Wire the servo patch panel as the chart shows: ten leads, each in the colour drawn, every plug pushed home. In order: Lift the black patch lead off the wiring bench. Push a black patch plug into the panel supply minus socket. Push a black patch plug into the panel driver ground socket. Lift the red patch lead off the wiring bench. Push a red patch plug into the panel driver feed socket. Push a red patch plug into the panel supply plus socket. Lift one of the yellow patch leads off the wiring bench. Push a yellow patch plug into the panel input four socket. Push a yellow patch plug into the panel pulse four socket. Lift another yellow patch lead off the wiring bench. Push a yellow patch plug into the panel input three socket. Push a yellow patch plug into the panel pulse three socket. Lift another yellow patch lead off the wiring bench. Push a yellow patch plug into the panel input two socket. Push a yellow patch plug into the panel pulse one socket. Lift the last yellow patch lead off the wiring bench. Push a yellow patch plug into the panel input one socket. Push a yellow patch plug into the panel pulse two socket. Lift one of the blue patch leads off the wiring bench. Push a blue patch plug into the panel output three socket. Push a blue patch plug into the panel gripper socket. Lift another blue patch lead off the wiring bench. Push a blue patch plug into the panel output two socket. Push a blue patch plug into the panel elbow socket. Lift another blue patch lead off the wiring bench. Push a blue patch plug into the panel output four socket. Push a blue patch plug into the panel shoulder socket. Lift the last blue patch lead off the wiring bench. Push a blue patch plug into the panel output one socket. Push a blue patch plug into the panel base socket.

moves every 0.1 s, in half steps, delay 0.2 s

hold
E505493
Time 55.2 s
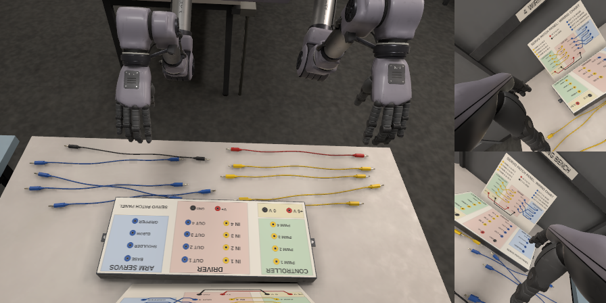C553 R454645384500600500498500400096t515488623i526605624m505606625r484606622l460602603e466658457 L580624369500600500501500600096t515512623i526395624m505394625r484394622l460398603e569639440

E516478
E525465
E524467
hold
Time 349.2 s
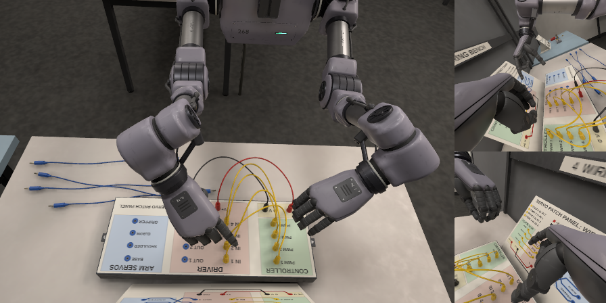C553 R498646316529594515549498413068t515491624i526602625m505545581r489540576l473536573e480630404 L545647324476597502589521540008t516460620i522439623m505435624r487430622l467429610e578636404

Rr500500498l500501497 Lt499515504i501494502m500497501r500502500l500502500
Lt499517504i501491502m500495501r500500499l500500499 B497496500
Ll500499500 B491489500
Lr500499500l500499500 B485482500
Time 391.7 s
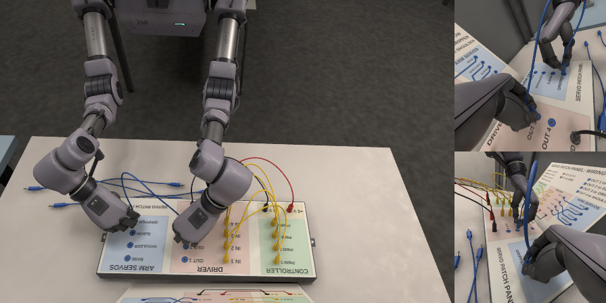C553 R443690341527594521570496429004t515535624i521555626m505553625r489549622l471550610e413661426 L479690332488598517572496570004t515463624i521443625m505445625r489449622l471448609e499654418

R496516506 L500514506
R496514506 L502518508
R496516508 L502520508
R496522510 L502520510
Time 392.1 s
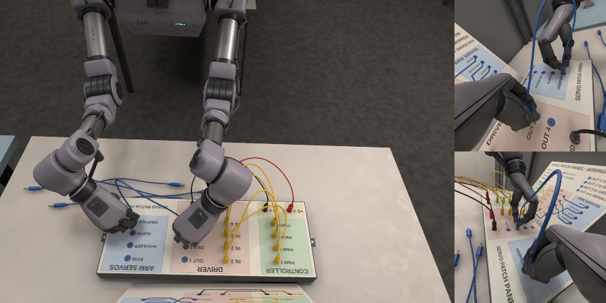C553 R443691341527594521570495429004t515535624i521555626m505553625r489549622l471550610e413662426 L479691332488598517572496570004t515463624i521443625m505445625r489449622l471448609e499655419

R496524510 L500522510
R496526512 L500524512
R496528512 L502524512
Rt504531486i498481492m500493496 L502526512
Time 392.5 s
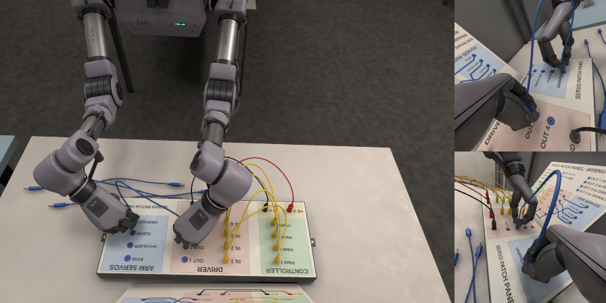C553 R442692341527594520570495429004t515536624i521555626m505553625r489549622l471550610e412662427 L479692332488598516572497570004t515463624i521443625m505445624r489449622l471448609e499656419

R498526512
R498520512 L500518512
hold
Rt505528487i498478491m500491495
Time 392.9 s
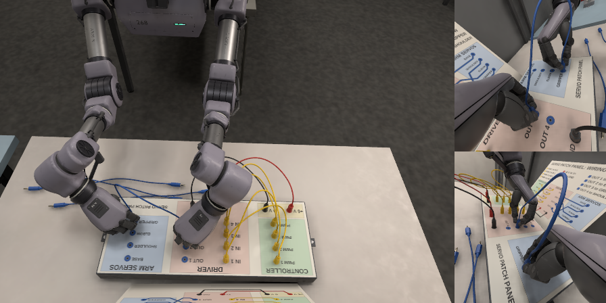C553 R442693341527594520570495429003t514537624i521556626m505554626r489549622l471550610e412663427 L479693332488598516572497570004t515463624i521443625m505445624r489449622l471448609e499657420

hold
R498516510 L500516512
R498514510 L500512510
R500512508t503515495i499489496m500495498 L500512508t503486495i499512495m500502499
Rt500499500i500499500m500499500 Lt500501500i500501500m500501500
Ri500501500m500501500r500501500l500501500 Li500499500m500499500r500499500l500499500
